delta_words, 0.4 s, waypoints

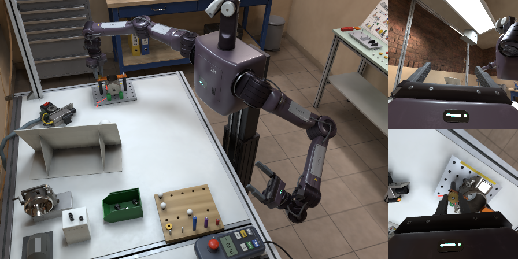R -506 1132 1764, 0 100 0, 63 0 78, 25. L 247 963 874, -76 -57 31, 38 0 93, 110. Base. Camera 1282, 2 65 76, 100 -3 0

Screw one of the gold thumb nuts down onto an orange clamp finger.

R away 1 cw 48 close 7 L left 1 tipaway 0 B500500500
